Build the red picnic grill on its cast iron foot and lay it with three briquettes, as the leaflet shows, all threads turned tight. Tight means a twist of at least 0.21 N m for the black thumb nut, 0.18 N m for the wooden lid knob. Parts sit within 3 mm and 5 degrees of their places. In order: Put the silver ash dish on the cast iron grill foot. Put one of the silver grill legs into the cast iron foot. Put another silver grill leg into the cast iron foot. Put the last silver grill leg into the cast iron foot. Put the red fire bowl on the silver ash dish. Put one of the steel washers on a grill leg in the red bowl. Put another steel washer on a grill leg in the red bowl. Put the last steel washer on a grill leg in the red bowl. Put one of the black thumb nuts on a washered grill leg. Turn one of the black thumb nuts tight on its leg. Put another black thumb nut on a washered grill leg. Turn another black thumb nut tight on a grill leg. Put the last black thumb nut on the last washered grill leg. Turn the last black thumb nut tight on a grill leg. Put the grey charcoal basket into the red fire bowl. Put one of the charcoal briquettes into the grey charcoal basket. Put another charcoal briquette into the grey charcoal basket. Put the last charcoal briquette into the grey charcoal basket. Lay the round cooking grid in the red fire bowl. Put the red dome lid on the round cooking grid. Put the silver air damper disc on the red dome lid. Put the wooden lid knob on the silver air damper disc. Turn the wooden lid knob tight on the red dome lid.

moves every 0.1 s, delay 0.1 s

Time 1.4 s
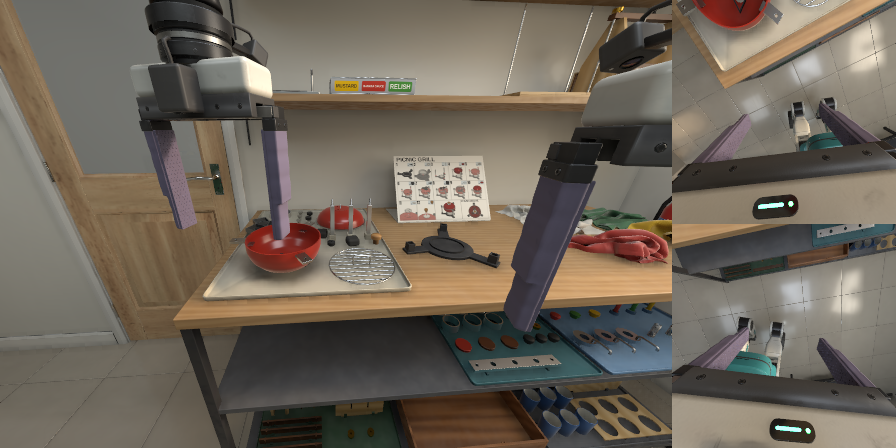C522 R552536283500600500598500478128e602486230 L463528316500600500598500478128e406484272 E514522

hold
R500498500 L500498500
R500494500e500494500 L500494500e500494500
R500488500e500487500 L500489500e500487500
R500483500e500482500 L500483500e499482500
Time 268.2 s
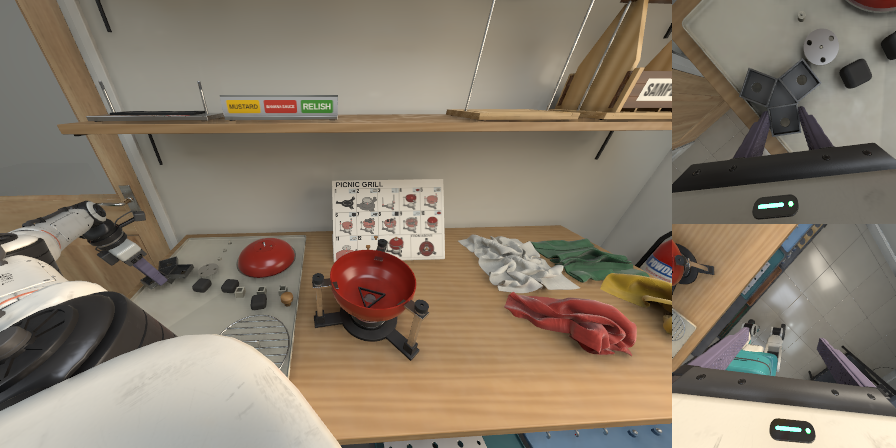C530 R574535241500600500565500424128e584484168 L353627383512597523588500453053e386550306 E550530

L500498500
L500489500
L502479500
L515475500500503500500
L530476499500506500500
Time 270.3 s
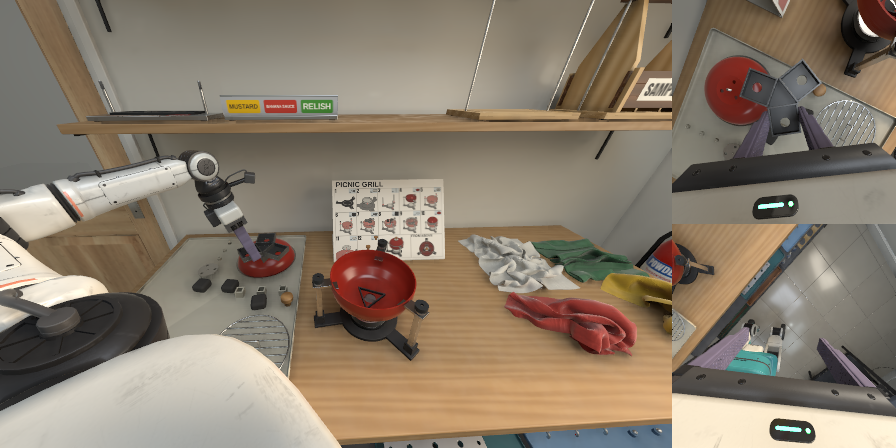C530 R574535241500600500565500424128e584484168 L442595377520597515559500419053e386537307 E550530

L549486485501508499500
L548487484500507500500
L548487483500507500500
L549486483500507499500
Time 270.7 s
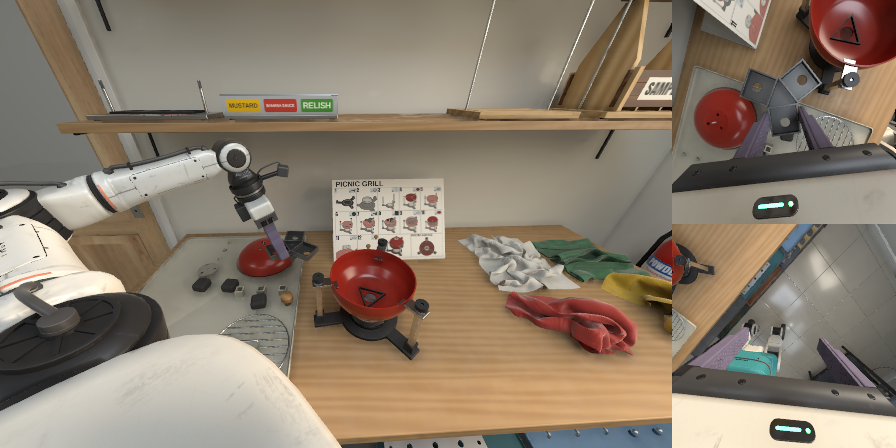C530 R574534241500600500565500424128e584484168 L464589370521597513549501413053e393537317 E550530

L549486482500507499500
L548487482500508499500
L549490482500508499500
L549495482500508499500
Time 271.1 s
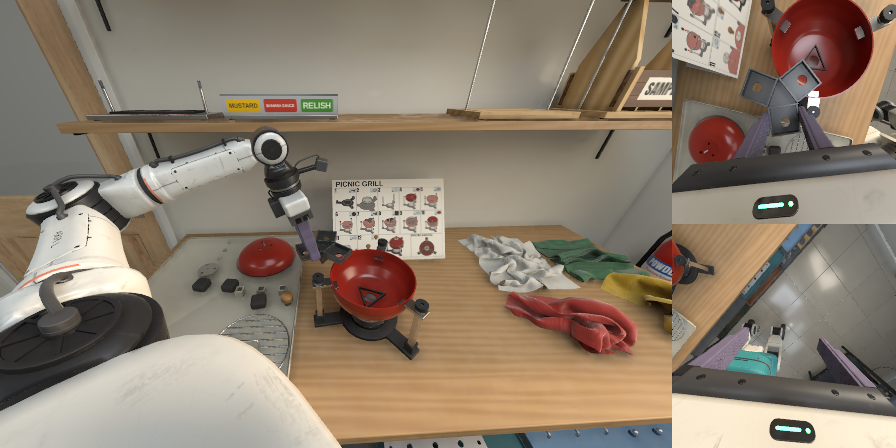C530 R574535241500600500565500424128e584484168 L486583363523597510539501408053e406540331 E550530

L546508484500509499500
L541522486500510499500
L531533490500510499500
L520538493500508499500
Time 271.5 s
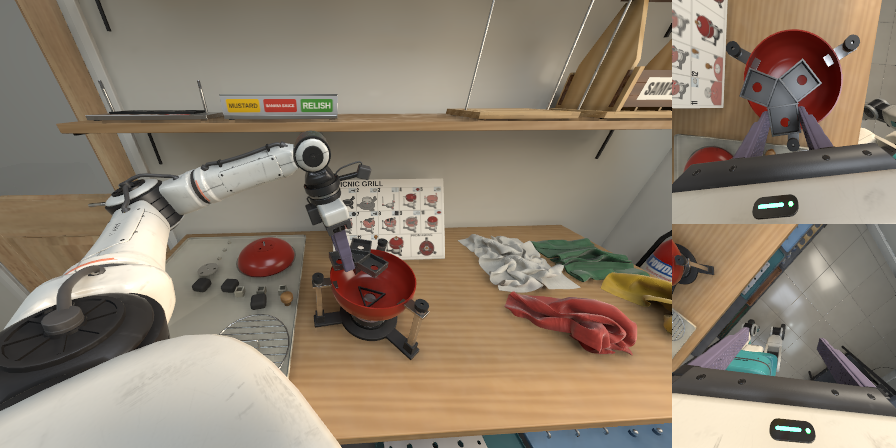C530 R574535241500600500565500424128e584484168 L506590356524597507525500403053e418543339 E550530

L511533496500506499500
L504523498
L501511500500502500500
L500502500500501500500
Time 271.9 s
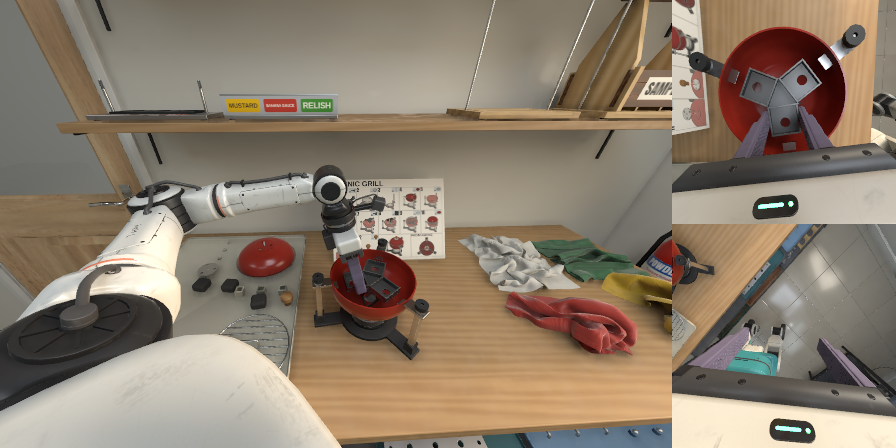C530 R574535241500600500565500424128e584484168 L510603354525597505518500402053e420546339 E550530

hold
hold
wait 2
L500501500
L500503500500500499500
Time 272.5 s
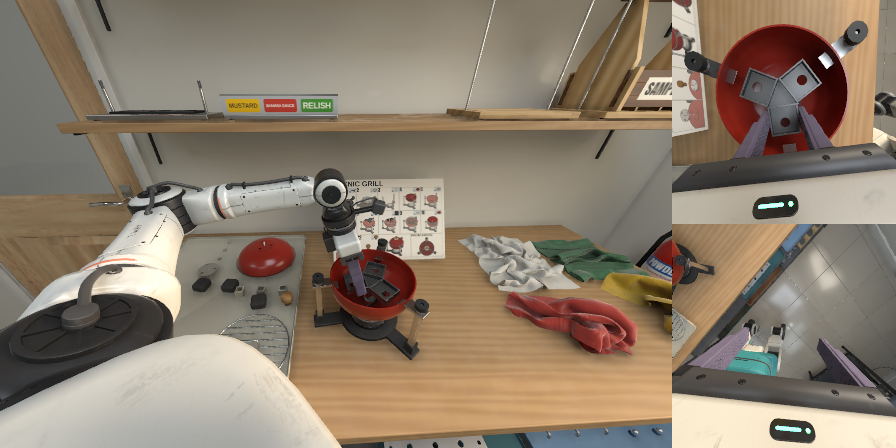C530 R574535241500600500565500424128e584484168 L510603354525597505517500402053e420546339 E550530

L499505500
L499505499
L500504499
L500504500
